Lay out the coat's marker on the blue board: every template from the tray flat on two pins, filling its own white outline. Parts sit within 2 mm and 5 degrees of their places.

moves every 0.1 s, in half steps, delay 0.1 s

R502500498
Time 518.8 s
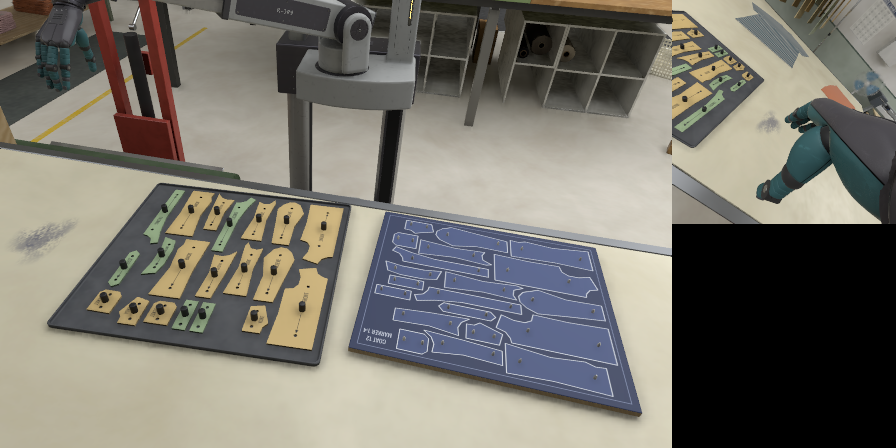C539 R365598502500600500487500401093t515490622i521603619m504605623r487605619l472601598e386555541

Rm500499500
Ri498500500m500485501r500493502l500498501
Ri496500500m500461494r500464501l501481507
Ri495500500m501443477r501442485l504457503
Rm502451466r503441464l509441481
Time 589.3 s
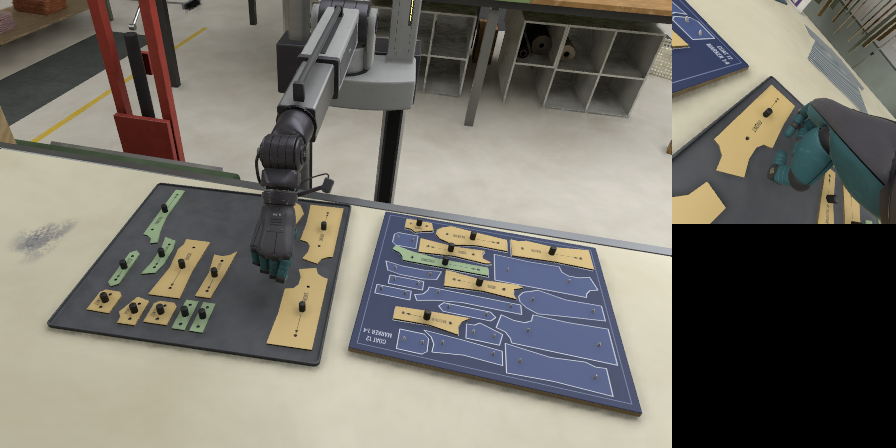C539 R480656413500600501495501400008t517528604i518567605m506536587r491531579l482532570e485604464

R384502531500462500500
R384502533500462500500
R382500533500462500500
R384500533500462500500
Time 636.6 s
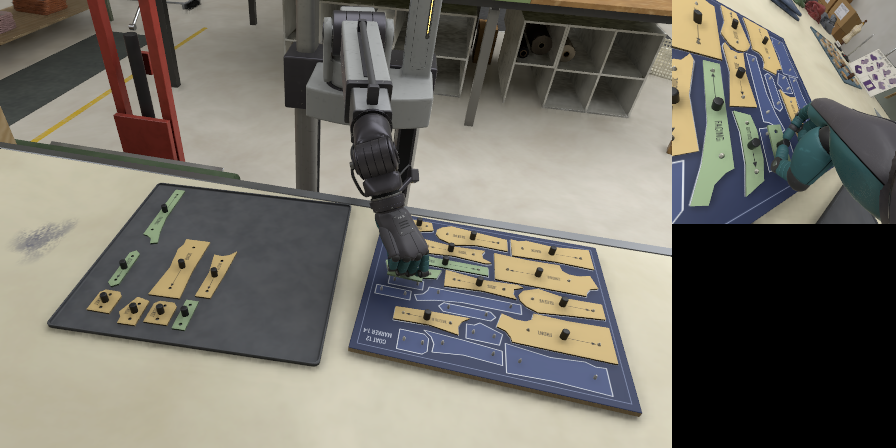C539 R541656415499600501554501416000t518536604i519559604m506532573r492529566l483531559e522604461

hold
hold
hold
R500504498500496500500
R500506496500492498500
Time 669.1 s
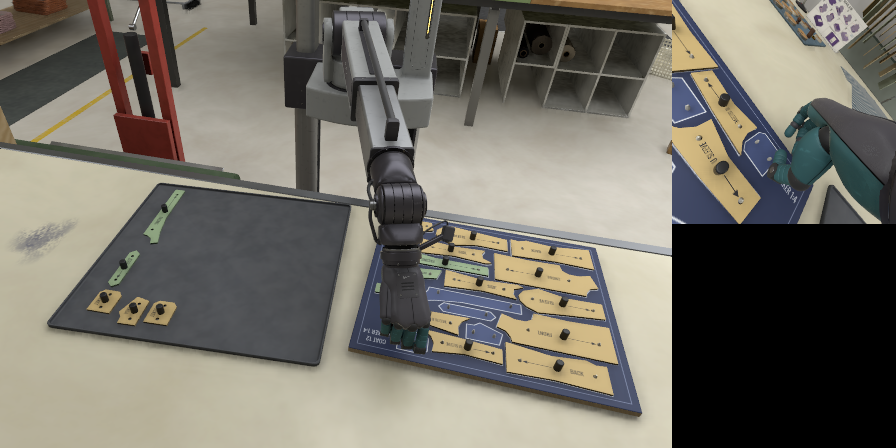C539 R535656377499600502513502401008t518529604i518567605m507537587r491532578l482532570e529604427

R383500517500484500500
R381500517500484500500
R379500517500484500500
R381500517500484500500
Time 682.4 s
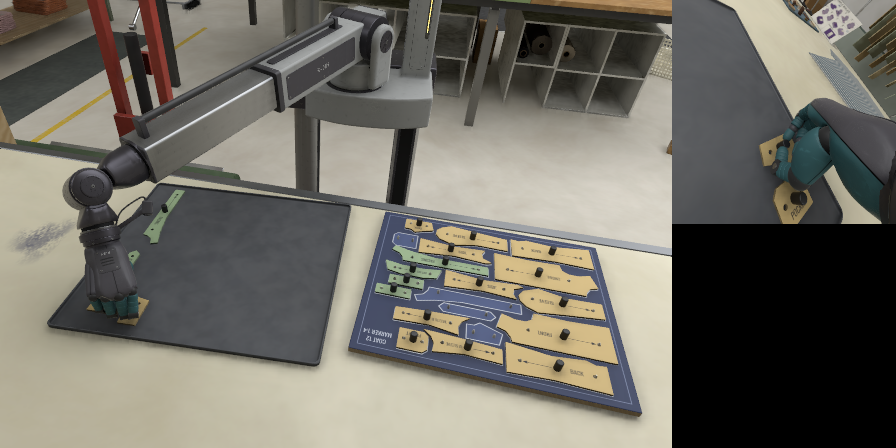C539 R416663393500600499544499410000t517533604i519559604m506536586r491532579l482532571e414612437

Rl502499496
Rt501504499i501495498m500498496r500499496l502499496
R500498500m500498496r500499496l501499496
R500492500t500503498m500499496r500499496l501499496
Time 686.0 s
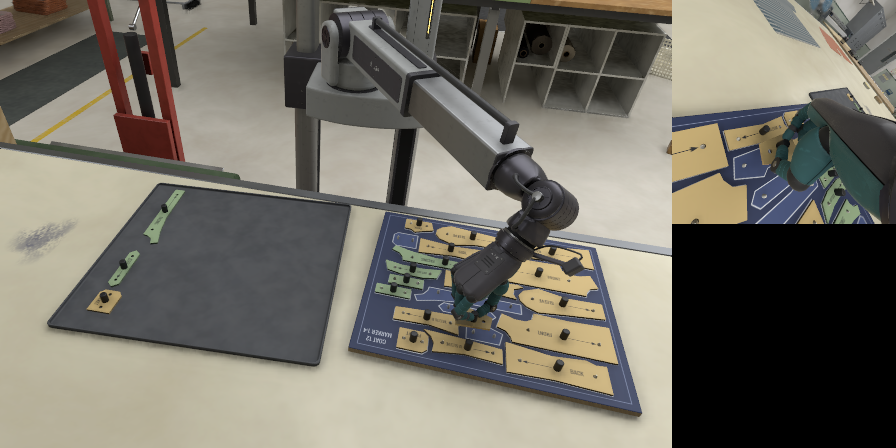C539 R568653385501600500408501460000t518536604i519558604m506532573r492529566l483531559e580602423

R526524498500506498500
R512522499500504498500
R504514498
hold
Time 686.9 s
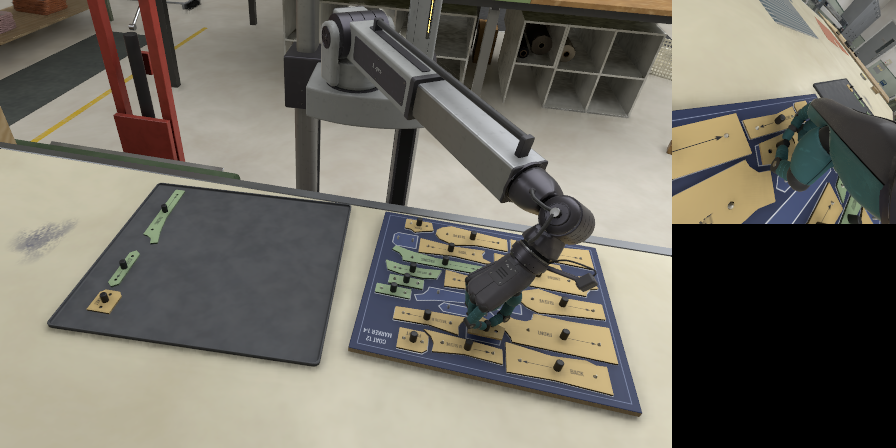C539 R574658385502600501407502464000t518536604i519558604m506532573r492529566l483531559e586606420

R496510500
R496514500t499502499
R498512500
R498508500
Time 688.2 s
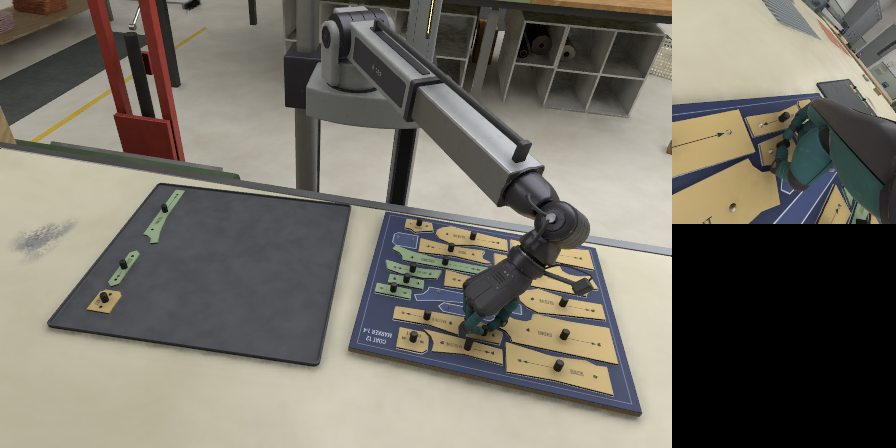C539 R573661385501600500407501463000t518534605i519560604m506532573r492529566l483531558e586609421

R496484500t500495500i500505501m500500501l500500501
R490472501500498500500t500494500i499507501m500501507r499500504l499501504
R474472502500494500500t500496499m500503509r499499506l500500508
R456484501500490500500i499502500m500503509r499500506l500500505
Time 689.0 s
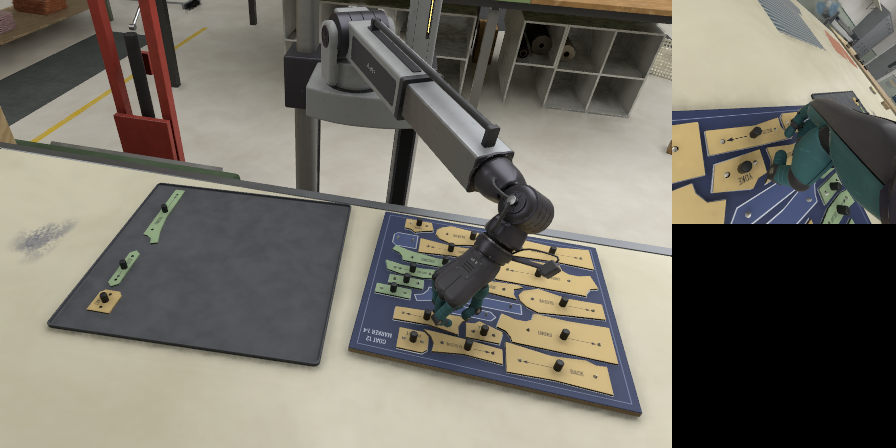C539 R557656386502600500413501451008t518528604i518567606m507535585r492529575l482531568e572605425

R380500509500472500500r500501501l500501502
R378500509500472502500r500501501
R380500509500472500500r500501501l500501502
R380500509500472500500
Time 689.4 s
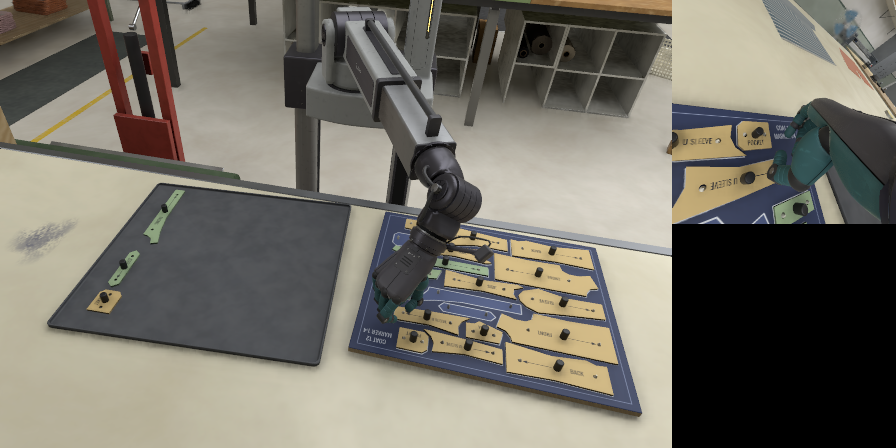C539 R533656388501600501425502434008t518528604i518567606m507536587r492531577l482532570e548604432

R381500511500472500500
R383500511498472500500
R379500511498472500500
R380500509500472502500
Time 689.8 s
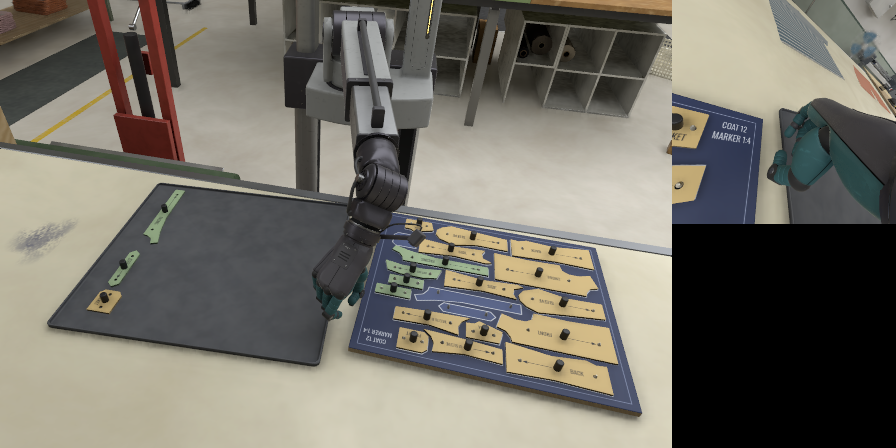C539 R508656390501600501440501420008t518528604i518567606m507536587r492531578l482532570e523604438

R378500509500472502500
R380500509498472500500
R378500509498472500500
R380500509500474500500
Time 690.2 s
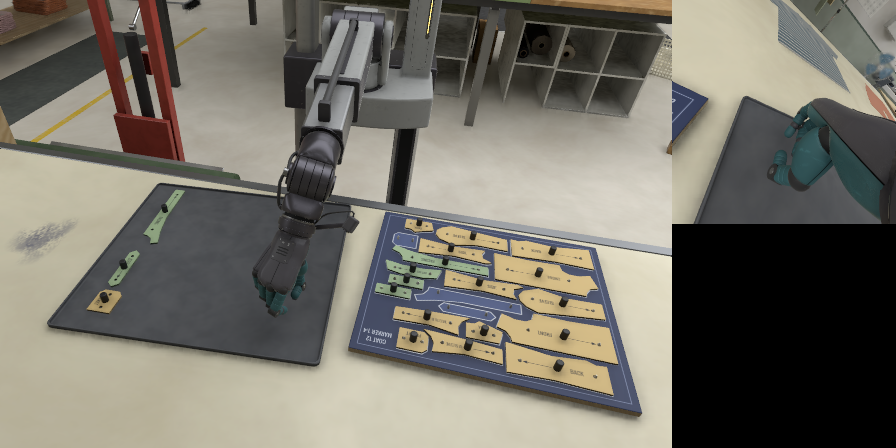C539 R483656392501600500457501410008t518528604i518567606m507536587r492531578l482532570e498604443

R382500509500474500500
R380500509500472500500
R381500511500470502500
R381500511500472502500
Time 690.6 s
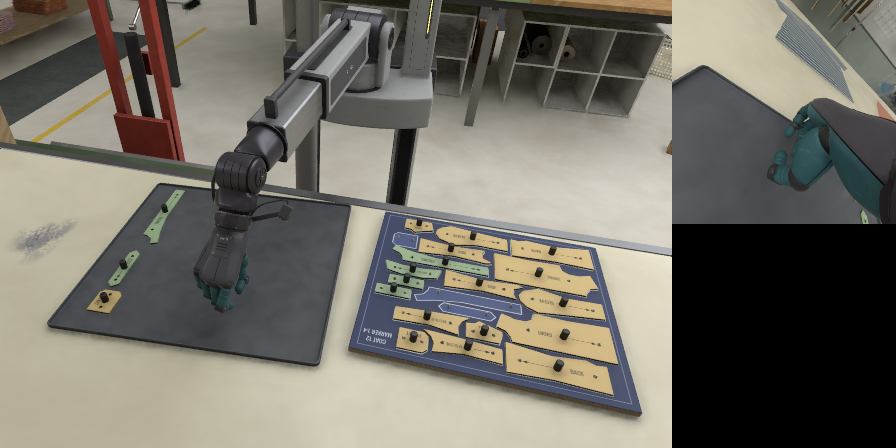C539 R459656394501600501476501403008t518528604i518567606m507536587r492531578l482532570e473604445

R378500509498472500500
R380502509498472500500
R382502509500472500500
R382500509500472500500
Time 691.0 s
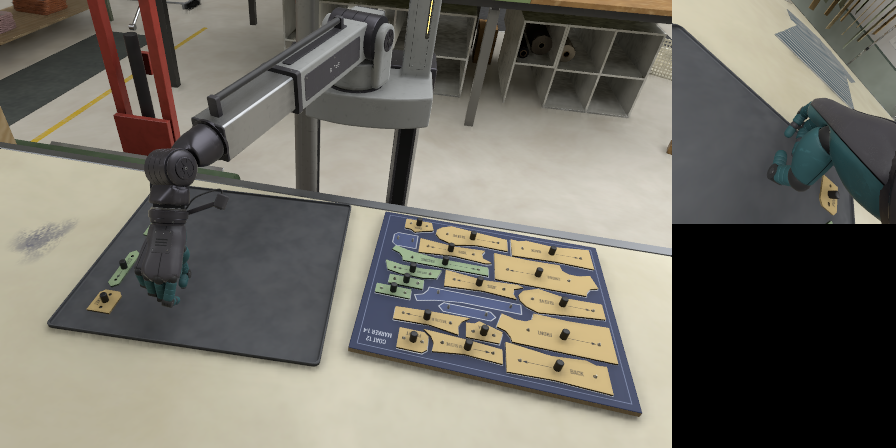C539 R434656397500600500496500400008t518528604i518567606m507536587r492531578l482532570e446605446

R384500509500472500500
R392500508500474502500
R406502507500478500500
R424506506500482500500
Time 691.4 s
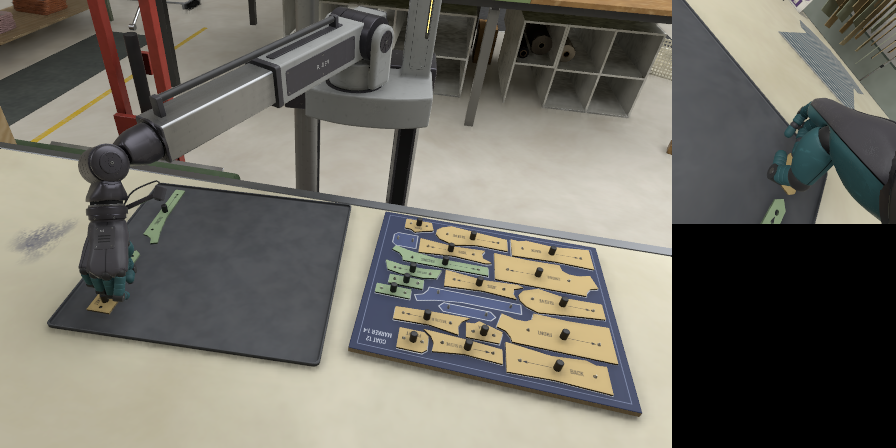C539 R411656399500600500516500401008t518528604i518567606m507536587r492531578l482532570e420605445

R446510504500488500500
R466514503500492500500
R482512501
R490510501
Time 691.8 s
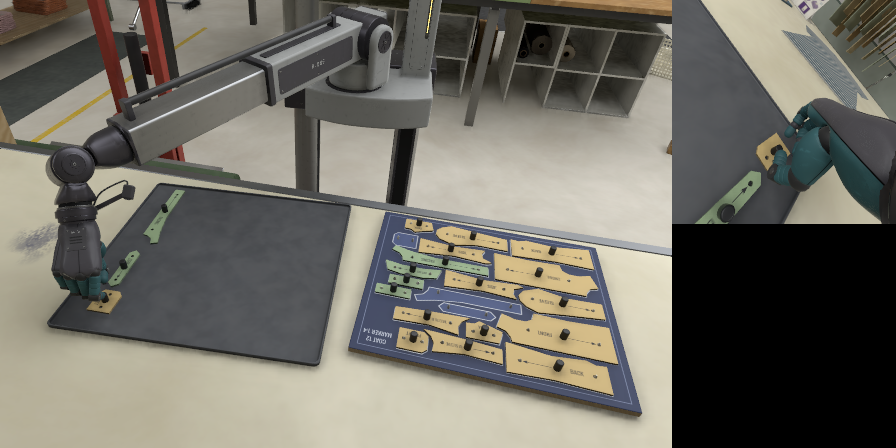C539 R400658399500600500525500403008t518528604i518567606m507536587r492531578l482532570e406607445

R496506500
hold
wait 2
R504510498t500503500i500496499
R504518498t500505500i501495499
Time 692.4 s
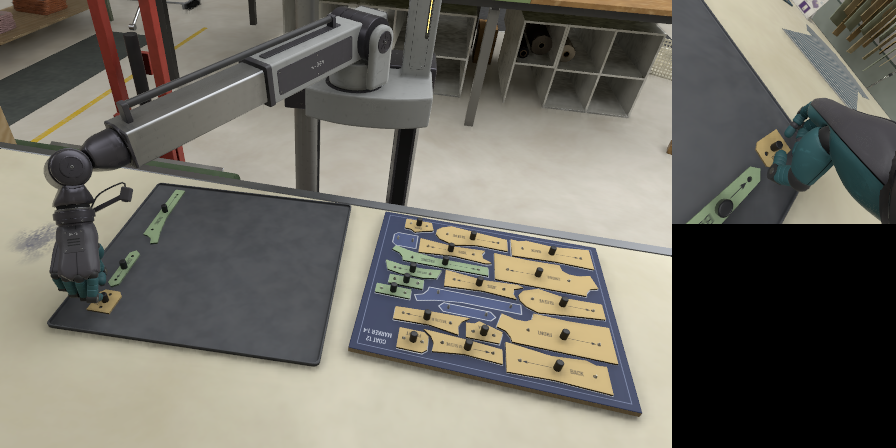C539 R400659400500600500524500403008t518528604i518567606m507536587r492531578l482532570e405608445

R504520500i501495499
R502516500t500503500i501495499
R500510500t500502500i500495499
Rt500502500i500495499
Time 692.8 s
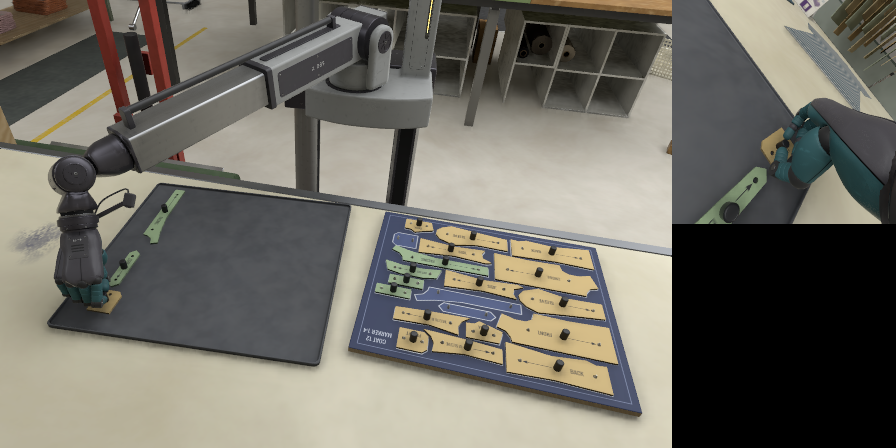C539 R400663400500600500524500403001t518533604i519561604m507536587r492531578l482532570e406611445

Rt500499500i500499500
Rt500501499i500498499m500500499r500500498l501500499
Rt500503498i500497498m500498496r500499496l502499496
Rr500499496
Rt500504499i501495498m500498496r500499496l502499496
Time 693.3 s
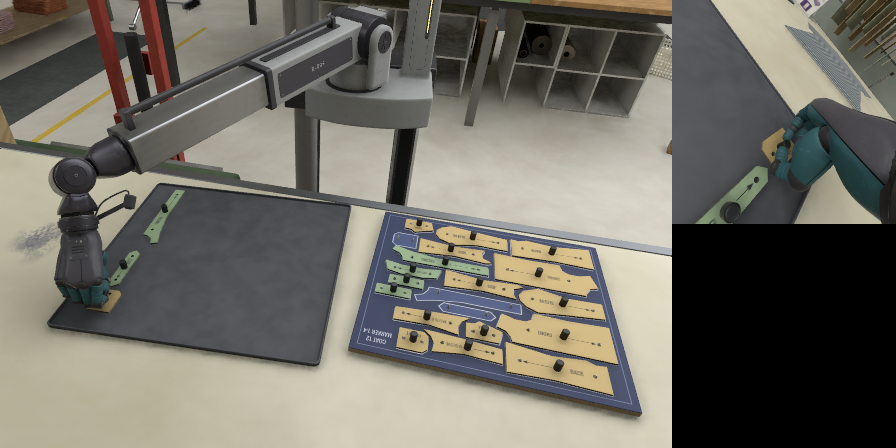C539 R400663400500600500524500403000t518534604i519558604m507536585r492531577l482532569e406612445

R500498498m500498496r500499496l501499496
R500490498i501495497m500498496r500499496l501499496
R502482500500498500500t500503498m500499496r500499496l501500497
R506468502m500499496r500499496l501500497
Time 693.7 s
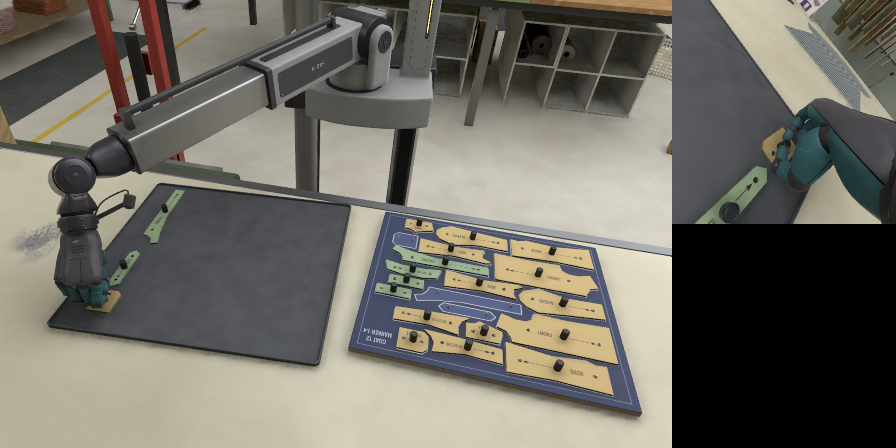C539 R400663399500600500524500403000t518535604i519558604m507533580r492530572l483530563e405611445

R514460503500496500500m500499496r500499496
R531462510500490500500t500502498i501496498m500500497r500500496
R547470514500486500500t500501499r500501498l500501501
R568478521500480500500i501497498m500501501r499501499l500501502
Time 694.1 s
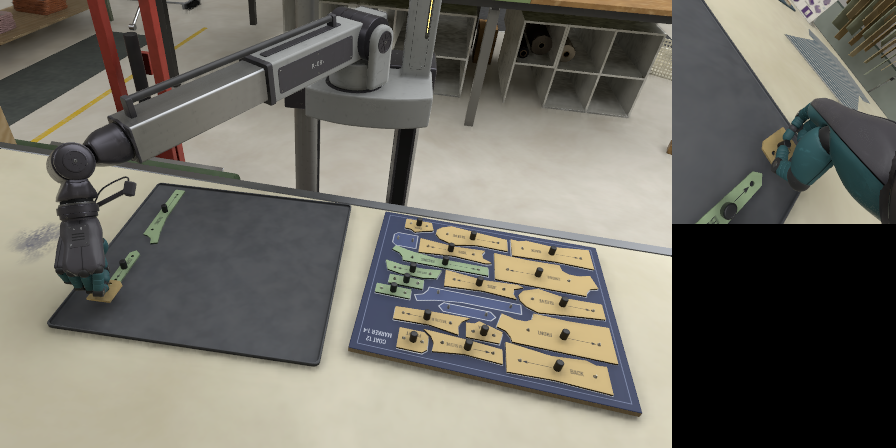C539 R403656401500600500528500404000t518536604i519558604m507532575r492529568l484530560e408605445

R586486527502474500500m500501502r499501500l500501503
R599494531502470500500i500496498m500501502r500500501l500500503
R605498532500470500500
R607500534500468498500t500501498r500500499
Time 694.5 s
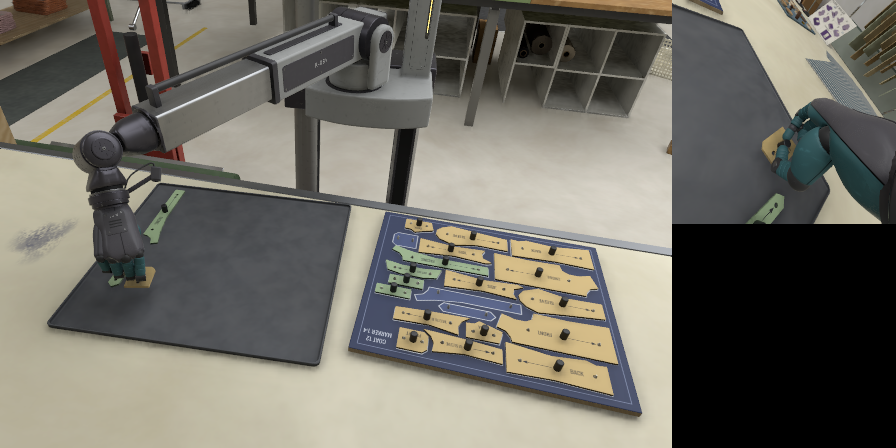C539 R420652406499600500544500410000t518535604i519559604m507533576r492530569l483531561e420602449

R609500536502468498500t500502498i501495497r500500498l501500500
R609502534502468498500m500500499r500500497l501500499
R607502534502468500500m500500497r500500496l501500498
R609500534502466500500
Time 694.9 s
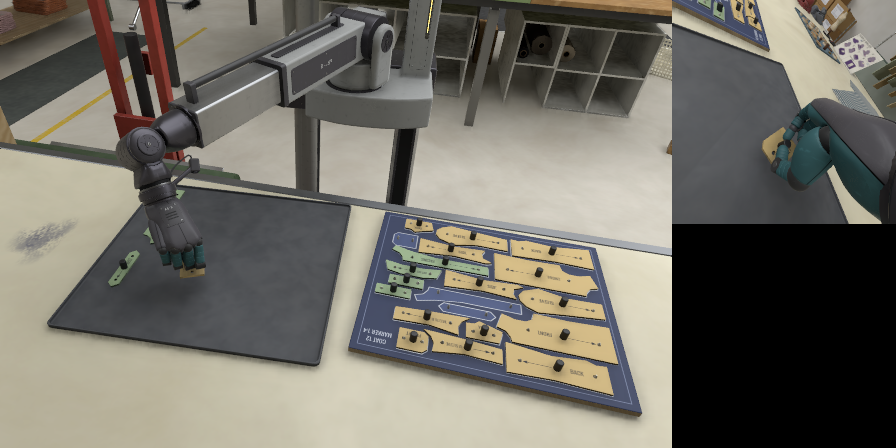C539 R442652413499600499563500422000t518536604i519558604m507533577r492530569l483531561e436601453

R609500534502466498500r499500496
R607500534502468498500m500499499l501500500
R609500534502468498500
R609500534500468498500
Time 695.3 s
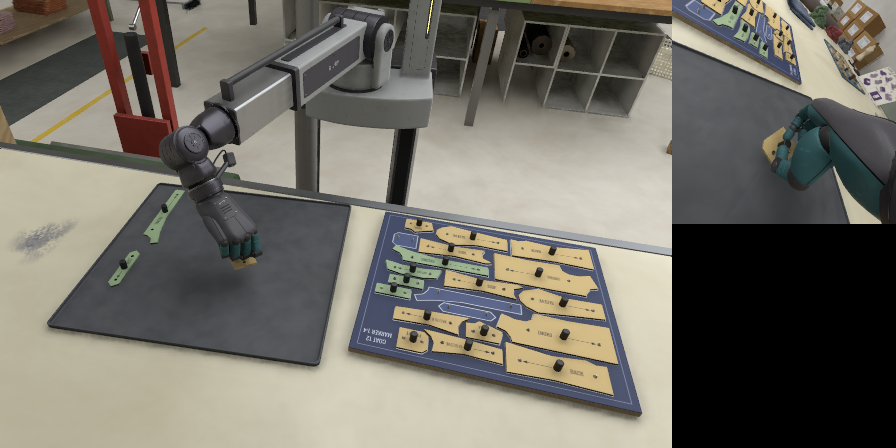C539 R464652420499600500579501439000t518536604i519558604m507533574r492529567l483531559e452601456

R607502534500468498500
R609502536502466498500
R607500534502468500500
R607500534502468500500
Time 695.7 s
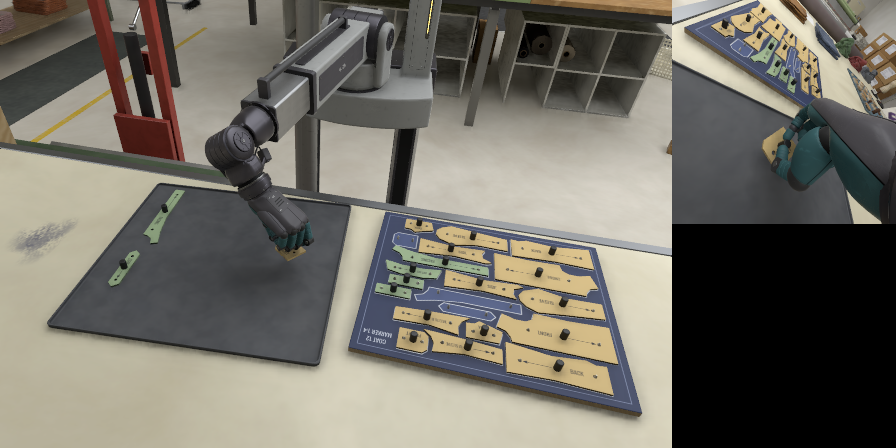C539 R487652428499600499591501459000t518536604i519558604m507532573r492529566l483531559e470601459

R607500534502468498500
R607500534500468498500
R607500532500468498500
R607500532502468498500
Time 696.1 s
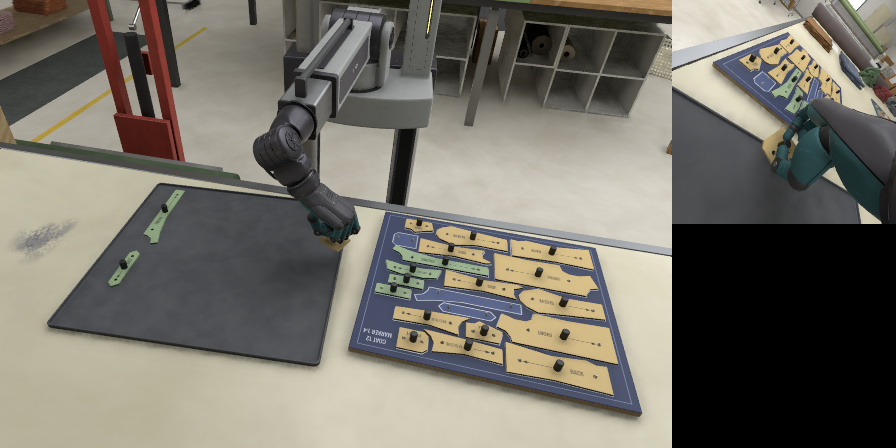C539 R509652435498600499598502481000t518536604i519558604m507532573r492529566l483531559e488601461

R607500534502468498500
R601500532500470498500
R593502529500472498500
R576506524502476500500
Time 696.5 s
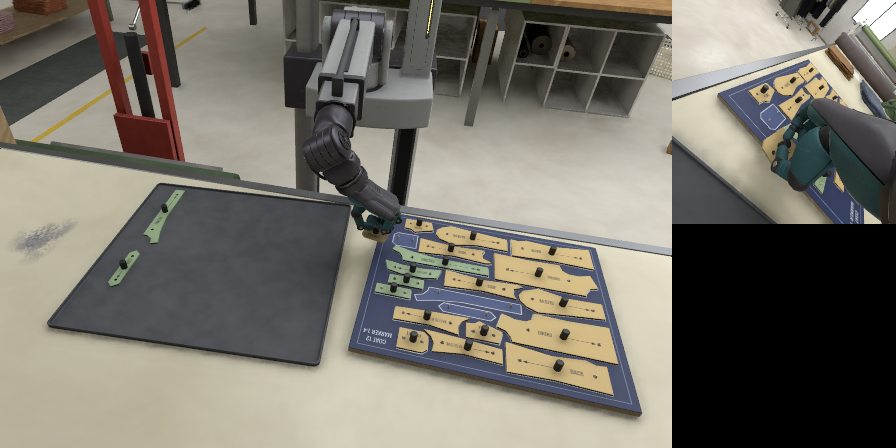C539 R531652442498600499600502503000t518536604i519558604m507532573r492529566l483531559e506601463

R560510517502482500500
R539518511500488498500
R525524506500492498500i501495498l500500501
R510522503t500501499i501497499m500500501r500500499l501500502
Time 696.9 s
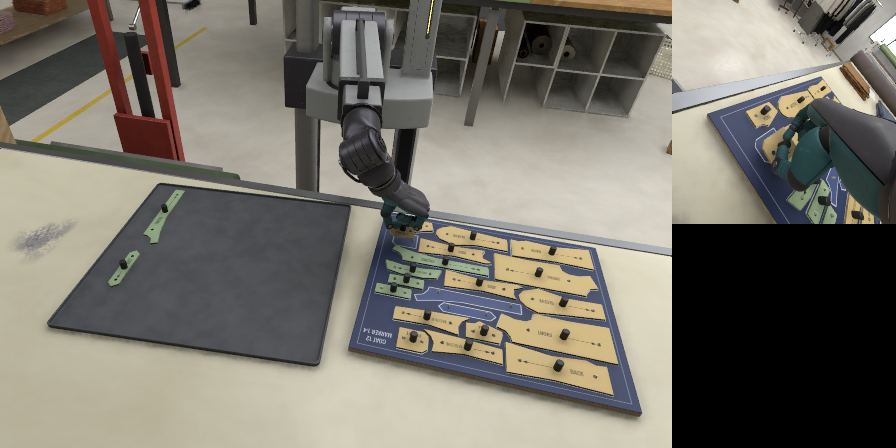C539 R544655447498600499599502517000t518536604i519558604m507532573r492529566l483531559e518602463

R504516500m500501503r500500501l501501503
Rr500500502l501501504
Ri500496498m500501503
hold
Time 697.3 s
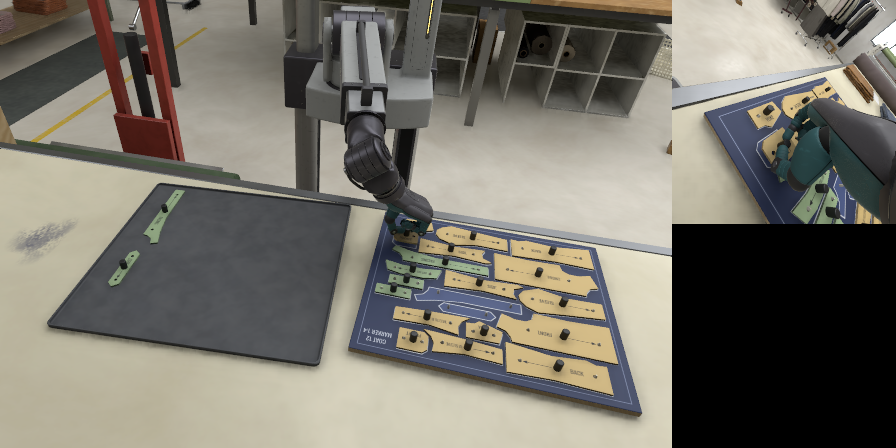C539 R546658447498600499598502519000t518536604i519559604m507533576r492529568l483531561e519605463

hold
R498502502500500498500
R496506502500502498500
R496512502m500500501r499500500l501500502
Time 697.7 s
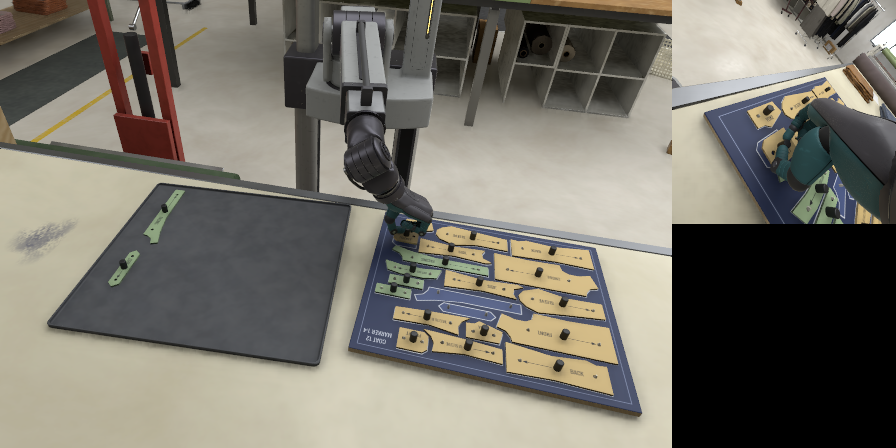C539 R546658447499600499598501519000t518535604i519559604m507534577r492530569l483531562e519605463

R498516500
R500512500
R500506498
R498502498
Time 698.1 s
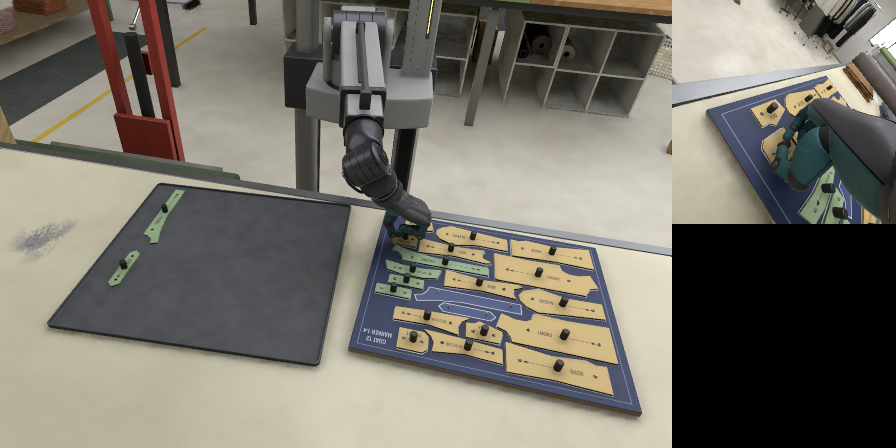C539 R546661448499600499598501518000t518535604i519559604m507533578r491530571l483531563e519608464

hold
hold
hold
Rt500500499i501498499
R498502500t500500499i500501500r501500500l501500500
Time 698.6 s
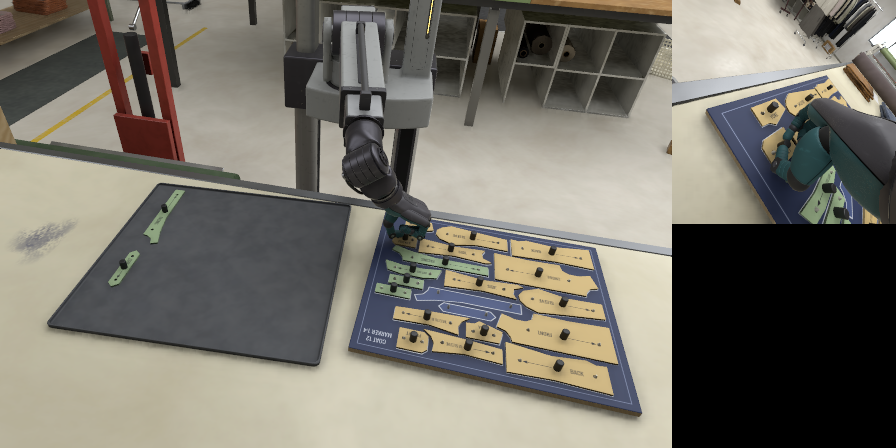C539 R546661447499600499598501518000t518535604i519559604m507533578r491530571l483531563e519608464

Rt500499500r501500500l501500500
Rr499500500l500500501
R500498498t500499500i500501500r499500500l499500500
R500492498t500498500
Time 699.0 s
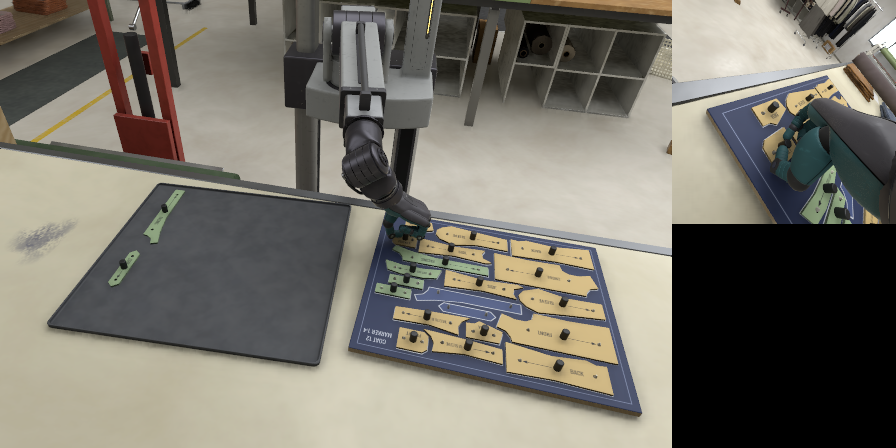C539 R546661448499600499598501518000t518534604i519560605m507533578r492530571l483531563e519608464

R496484498t500495500i499505501
R490472501t500494502i499507501m500501503r500501503l501501502
R476472502502504500500t500496500i499505500m500501505
R458484505502508500500m499502507r500501503l500501502
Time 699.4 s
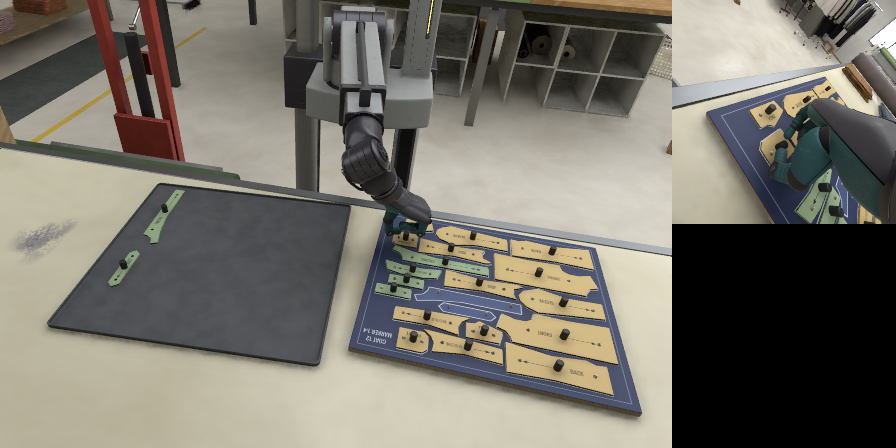C539 R545658448499600499598501518004t518530604i518565605m507534579r491530572l482531563e518605464

R438496509500512500500m499501504r500501503l500501502
R419500510500516500500m499501503r500501504l500501505
R405500513500520500500m500501502
R395500514500522500500l500500504
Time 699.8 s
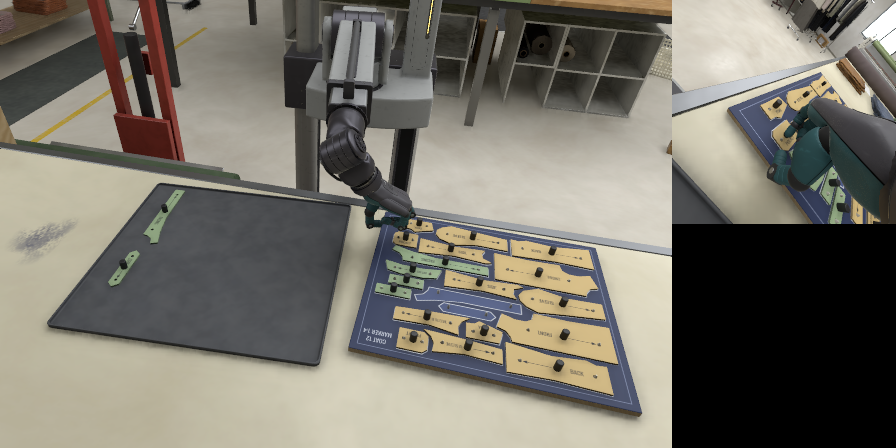C539 R534656449499600499600501509008t518528604i518567605m506535585r491531576l482532567e508604468

R389500517500522500500
R389500515502522500500
R389500515502522502500
R389500515500522502500
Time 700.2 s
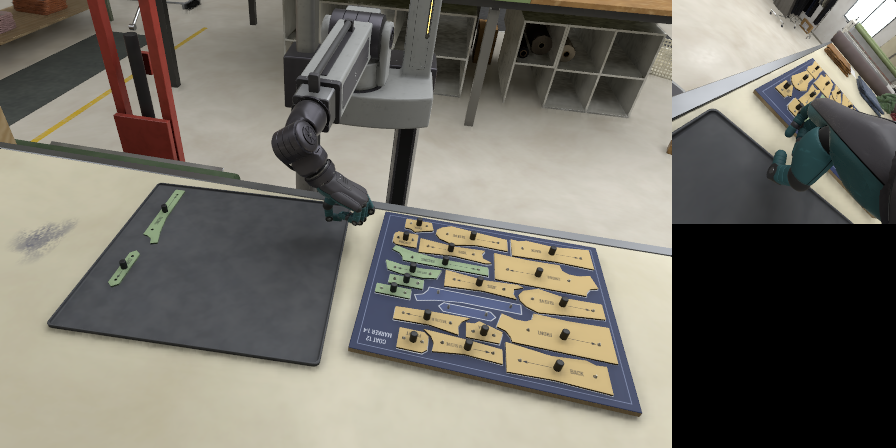C539 R512656453501600499600499493008t518528604i518567605m506536586r491532578l482532570e490604475

R389500515500522502500
R387500515500522502500
R389502515502522502500
R387502517502522502500
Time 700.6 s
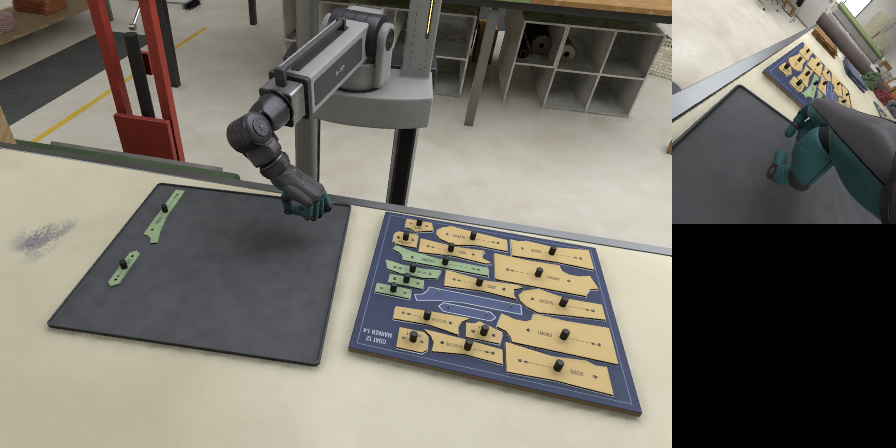C539 R489656456500600499597499478008t518528604i518567605m506536586r491532578l482532570e471604481

R389500515500522502500
R387500515500522502500
R389500515500522502500
R389502515500522502500
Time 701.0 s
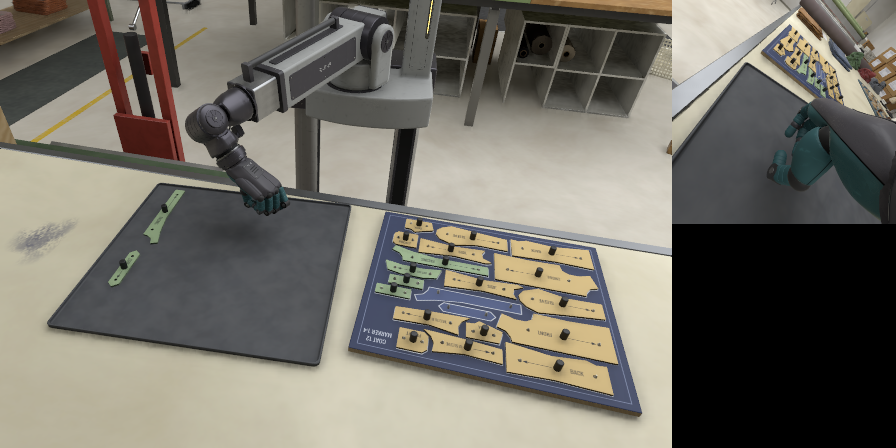C539 R466656460500600499593499462008t518528604i518567605m506536586r491532578l482532570e453604487

R391500514500522502500
R389500515502524502500
R389502513502524502500
R389502513500522502500
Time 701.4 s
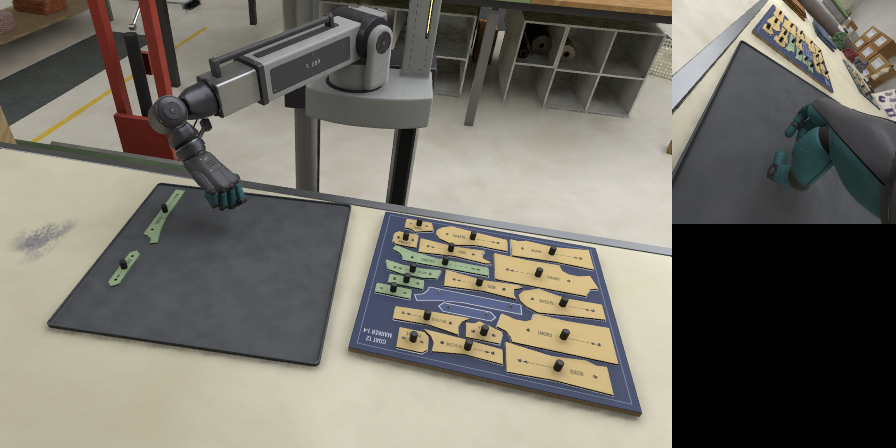C539 R443656464500600499585499448008t518528604i518567605m506536586r491532578l482532570e434604492

R393502514500520502500
R401500514500520502500
R415504511500518502500
R428508508500514502500
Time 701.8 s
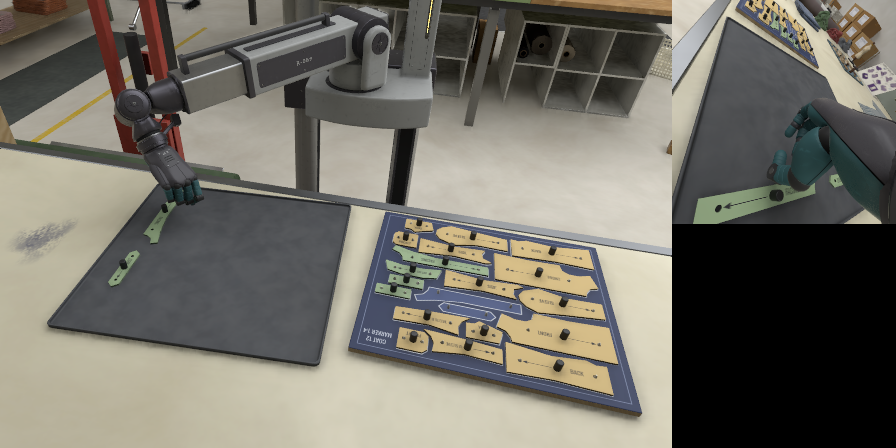C539 R421656467500600499576499435008t518528604i518567605m506536586r491532578l482532570e416604497

R448514504500510502500
R468516502500508502500
R482514501
R492510499
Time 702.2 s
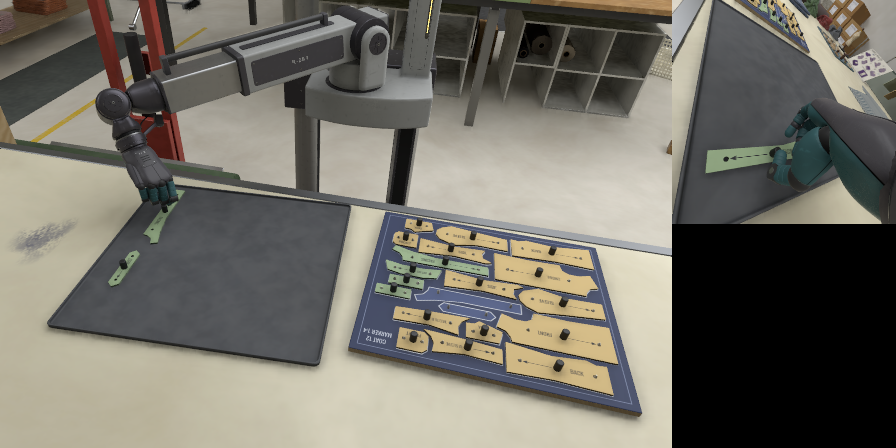C539 R409658468500600499571500429008t518528604i518567605m506536586r491532578l482532570e407607500

R498506498502500500500
hold
hold
hold
